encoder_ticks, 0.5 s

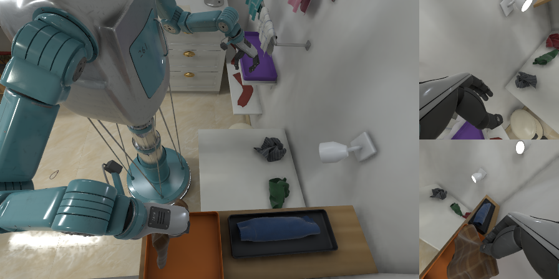R joints -28 49 51 128 70 -85 -2, 299 -462 557, 0 0 -100, 99 13 0, 0, tips 16 38 125, 18 51 126, 4 48 125. L joints 7 26 -14 119 13 -83 27, 427 256 417, 0 0 -100, -100 -6 0, 45, tips 15 -17 124, 21 -77 126, 4 -77 125. Torso joints 580. Base. Camera 357 -536 1079, -2 51 -86, 98 17 8
1732,2610,2627,3506,2842,1083,2022,0,16,38,125,18,51,126,4,48,125,2126,2348,1894,3404,2194,1104,2356,45,15,-17,124,21,-77,126,4,-77,125,580,0,0,2048

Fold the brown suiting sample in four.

1719,2593,2655,3489,2852,1078,1983,0,17,57,118,19,37,120,5,43,122,2125,2348,1894,3404,2193,1104,2356,45,15,-16,124,21,-77,126,4,-77,125,580,0,0,2048
